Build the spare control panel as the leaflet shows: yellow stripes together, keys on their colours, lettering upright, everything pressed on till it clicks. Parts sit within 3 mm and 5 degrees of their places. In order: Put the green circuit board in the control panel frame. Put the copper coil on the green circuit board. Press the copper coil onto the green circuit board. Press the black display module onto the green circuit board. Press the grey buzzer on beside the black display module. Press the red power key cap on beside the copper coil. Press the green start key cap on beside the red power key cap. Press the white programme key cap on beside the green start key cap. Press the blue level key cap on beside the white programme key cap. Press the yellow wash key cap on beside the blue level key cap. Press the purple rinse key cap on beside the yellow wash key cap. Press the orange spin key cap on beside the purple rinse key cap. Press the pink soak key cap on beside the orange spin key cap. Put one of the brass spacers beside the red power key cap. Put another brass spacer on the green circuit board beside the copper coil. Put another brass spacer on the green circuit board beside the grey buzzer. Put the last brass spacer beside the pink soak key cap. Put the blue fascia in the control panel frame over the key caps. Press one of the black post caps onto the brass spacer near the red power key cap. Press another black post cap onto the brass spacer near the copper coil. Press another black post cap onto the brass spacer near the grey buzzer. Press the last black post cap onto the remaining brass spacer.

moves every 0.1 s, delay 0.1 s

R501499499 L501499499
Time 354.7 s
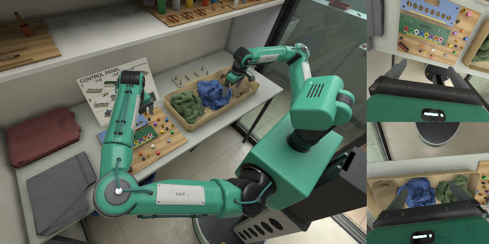C551 R579665441500600500426500433110e666623473 L464655375500600499574501567110e468615283

R501500497500504500500 L498503497
R500503494500510500500 L492509493
R500506488500519500500 L484519486
R499509483500528500496 L477527480
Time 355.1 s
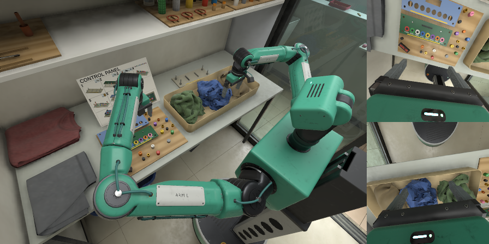C551 R579666440500600500420500440110e665622473 L462658373500600499574501567110e468616281

R499510479500534500500e491493499 L471533476
R499511478500536500500e490491498 L469536474
R499511478500537500500e488491498 L469536474501500501500
R500512478500538500497 L471535475
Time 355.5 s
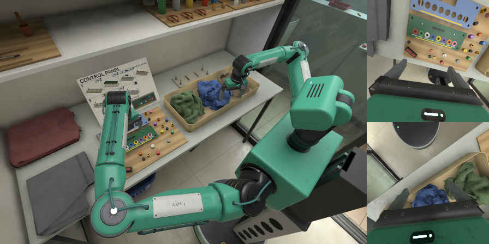C551 R578671431500600500401500485106e662620473 L449672364500600499574500567110e466624273

R500511478500538500500 L476528479
R500512478500537501500 L483521485
R499512479500537501500e485491497 L490511492
R500512479500538500500e483489496 L497503496
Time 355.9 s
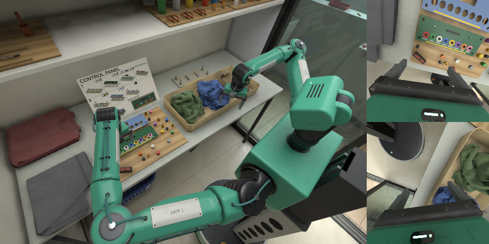C551 R578676422500600500408500538103e657617472 L440683356500600500574500567110e467631266

R500511479500538500500e483489496
R500511478500538500500e482491496
R500511479500537500500e482491496 Le500496503
R499511480500536500500e482490496
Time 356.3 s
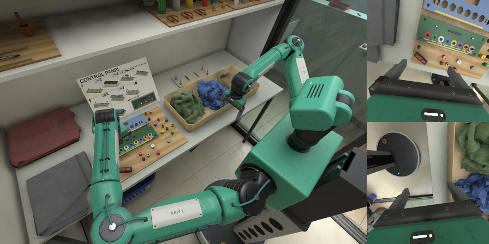C551 R577681413500600500441500581103e650612470 L439684355500600500574500567110e467631265

R500509483500530501500
R501506486500522501500
R501503492500513500500 L501499500
R501501497
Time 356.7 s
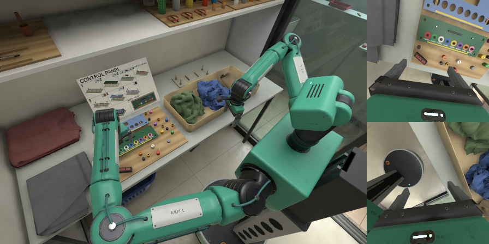C551 R576685407500600501476499597103e643608468 L439684356500600500574500567110e467630266

hold
hold
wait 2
R502499500 L503498500
R503499500
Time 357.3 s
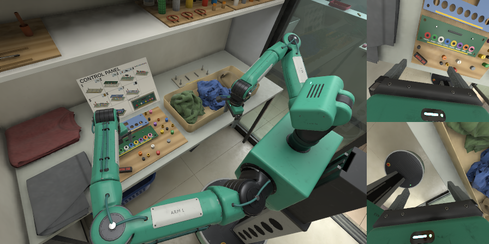C551 R576685407500600500478500598103e642608468 L439684356500600500574500567110e467630266

hold
L502498499
hold
hold
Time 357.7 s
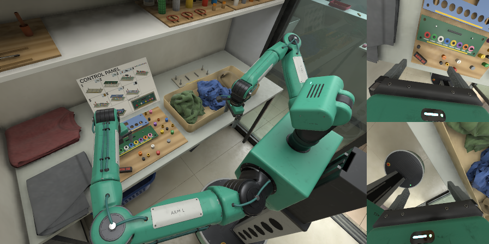C551 R577685407500600500478500598103e643608468 L440683355500600500574500567110e467630265

Re500508504
Re499520509
Re497530512
Re495533511
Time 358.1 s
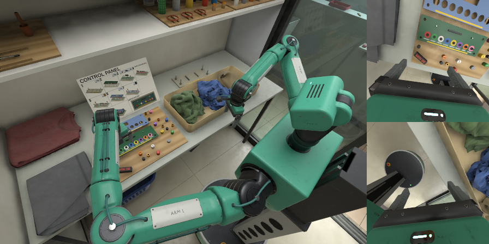C551 R577685407500600500478500598103e643611469 L440683355500600500574500567110e467630265

Re495533510
Re495533509 L501499500
Re496525506
hold
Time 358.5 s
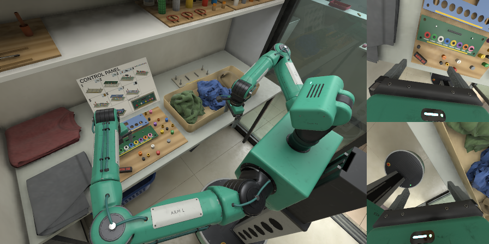C551 R577685407500600500478500598103e641625474 L440683356500600500574500567110e467630265

hold
hold
B502501503
B507504514
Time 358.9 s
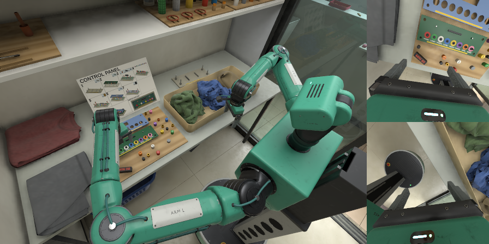C551 R577685407500600500478500598103e640627474 L440683356500600500574500567110e467630265

B515508529
B524513545
B531517558
B535519567
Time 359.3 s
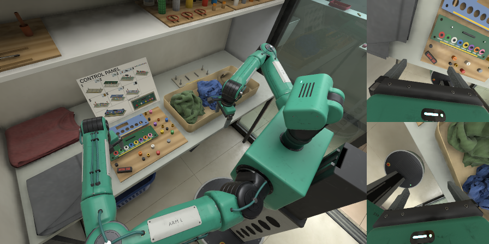C551 R561685405500600500469500595103e623627477 L430683341499600500567501574110e465630257

B536521571
B536521571
B534520567
B529516558
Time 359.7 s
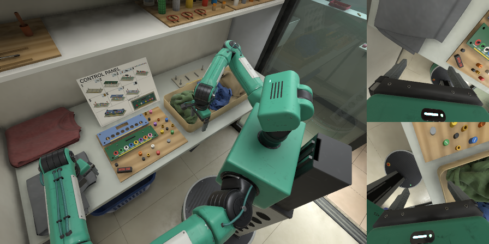C551 R529685396500600500450500587103e575627480 L413684307500600500551500586110e465630232

B523512544
B515508528
B506504512
hold
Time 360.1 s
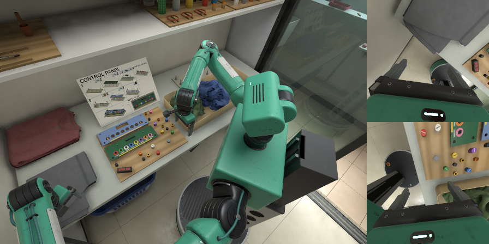C551 R512685388501600501441500581103e544627476 L407684286500600500541500591110e468630215

hold
hold
hold
hold
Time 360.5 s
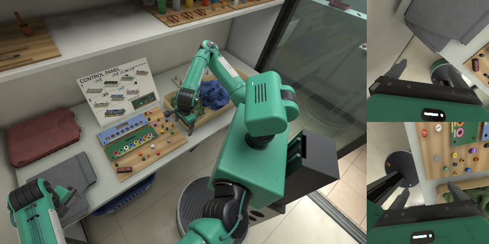C551 R513685388500600500441500581103e543627475 L408683286500600500541500591110e468630215

hold
hold
R493502500
R482505500
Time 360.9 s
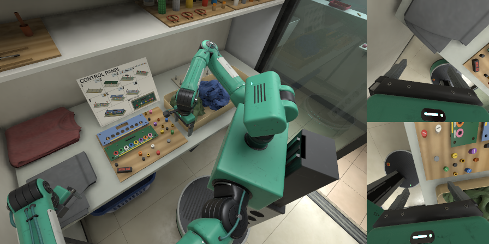C551 R512685388500600500441500581103e543627475 L407683286500600500541500591110e468630215

R469509499
R459512498
R452514498
R449515498
